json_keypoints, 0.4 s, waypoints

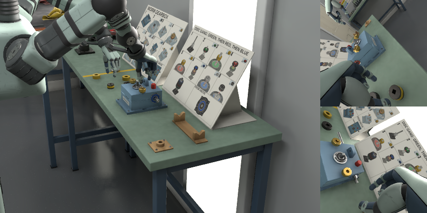R 471 -89 156, 0 0 -100, 91 42 0, 16, tips 13 20 105, 13 59 105, 5 37 62, -9 34 55. L 449 246 69, 1 0 -100, -25 97 -1, 27, tips 12 -12 105, 13 -66 106, 5 -37 62, -8 -34 55. Base. Camera -52 -1400 695, 37 83 -42, 92 -40 1
{"right": {"points": [471.1, -88.9, 276.1, 454.9, -97.1, 156.1, 487.4, -81.8, 156.1], "thumb": [12.7, 19.7, 104.7], "index": [13.0, 59.4, 105.1], "middle": [4.8, 37.0, 62.0], "ring": [-8.5, 33.9, 55.4]}, "left": {"points": [448.5, 246.8, 188.8, 443.3, 268.8, 68.6, 455.0, 223.7, 68.9], "thumb": [12.3, -12.1, 104.6], "index": [12.8, -66.1, 105.5], "middle": [5.2, -36.5, 61.9], "ring": [-8.4, -33.9, 55.2]}, "base": [0.0, 0.0, 0.000]}

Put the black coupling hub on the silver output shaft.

{"right": {"points": [471.2, -89.2, 276.2, 455.0, -97.3, 156.2, 487.6, -82.1, 156.2], "thumb": [12.8, 19.8, 104.7], "index": [13.0, 59.0, 105.9], "middle": [4.7, 37.2, 62.0], "ring": [-8.6, 34.0, 54.8]}, "left": {"points": [442.4, 247.4, 149.6, 445.9, 270.3, 29.6, 439.9, 223.8, 29.7], "thumb": [12.6, -12.2, 104.6], "ring": [-8.6, -33.8, 55.9]}, "base": [-0.1, 0.0, 0.000]}
